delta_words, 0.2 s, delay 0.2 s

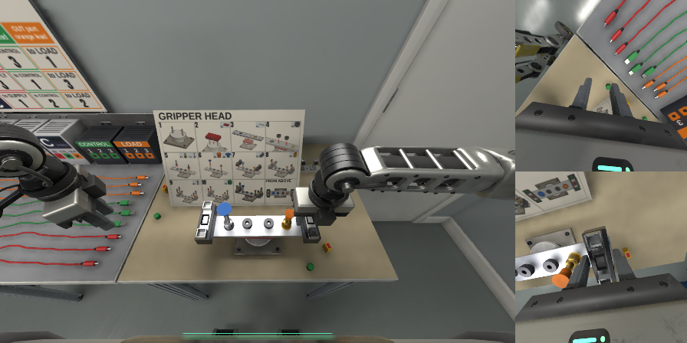R 131 408 194, -1 100 5, 100 0 0, 43. L -350 370 183, 0 100 0, -54 0 84, 34. Base. Head 0 49. Camera 1360, 0 75 66, 100 0 0

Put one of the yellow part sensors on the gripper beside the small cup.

R right 1 up 27 near 1 tipaway 0 L right 0 B500500500 E500500
